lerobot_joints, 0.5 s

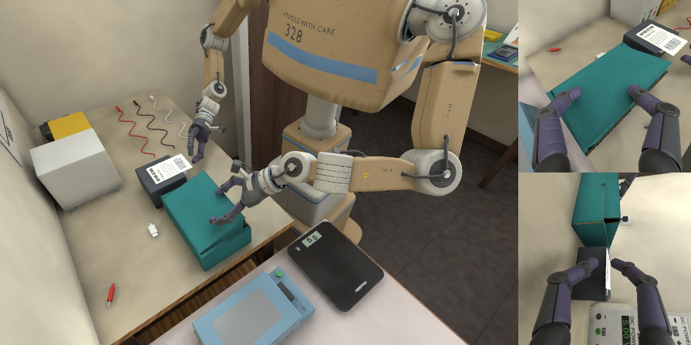R joints 10 45 -67 90 27 18 46, 407 -176 75, 75 65 -10, 15 -2 99, 18, tips 0 -18 146, 0 17 147. L joints 33 25 -45 95 -38 -32 141, 489 57 114, 54 -59 -60, -74 -68 1, 70, tips 0 44 146, 0 -43 146. Torso joints 544. Base. Camera 720 442 674, -49 -50 -71, -72 70 0
{"right_j1.pos": 9.9, "right_j2.pos": 45.2, "right_j3.pos": -66.9, "right_j4.pos": 89.8, "right_j5.pos": 26.6, "right_j6.pos": 18.1, "right_j7.pos": 46.4, "right_grip.pos": 14, "right_thumb_x.pos": 0.0, "right_thumb_y.pos": -17.5, "right_thumb_z.pos": 145.9, "right_index_x.pos": 0.0, "right_index_y.pos": 16.9, "right_index_z.pos": 146.9, "left_j1.pos": 32.8, "left_j2.pos": 25.2, "left_j3.pos": -45.3, "left_j4.pos": 95.2, "left_j5.pos": -37.7, "left_j6.pos": -32.0, "left_j7.pos": 140.5, "left_grip.pos": 56, "left_thumb_x.pos": 0.0, "left_thumb_y.pos": 44.2, "left_thumb_z.pos": 146.2, "left_index_x.pos": 0.0, "left_index_y.pos": -42.7, "left_index_z.pos": 146.4, "t1.pos": 544.5, "forward.pos": 0.0, "left.pos": 0.0, "turn_left.pos": 0.0}

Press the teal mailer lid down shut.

{"right_j1.pos": 13.3, "right_j2.pos": 43.5, "right_j3.pos": -65.8, "right_j4.pos": 86.0, "right_j5.pos": 23.7, "right_j6.pos": 18.6, "right_j7.pos": 48.2, "right_grip.pos": 6, "right_thumb_x.pos": 0.0, "right_thumb_y.pos": -12.5, "right_thumb_z.pos": 145.9, "right_index_x.pos": 0.0, "right_index_y.pos": 10.9, "right_index_z.pos": 146.9, "left_j1.pos": 30.4, "left_j2.pos": 24.5, "left_j3.pos": -47.0, "left_j4.pos": 89.7, "left_j5.pos": -32.5, "left_j6.pos": -27.3, "left_j7.pos": 132.9, "left_grip.pos": 55, "left_thumb_x.pos": 0.0, "left_thumb_y.pos": 43.0, "left_thumb_z.pos": 145.2, "left_index_x.pos": 0.0, "left_index_y.pos": -43.3, "left_index_z.pos": 146.5, "t1.pos": 544.4, "forward.pos": 0.0, "left.pos": 0.0, "turn_left.pos": 0.0}
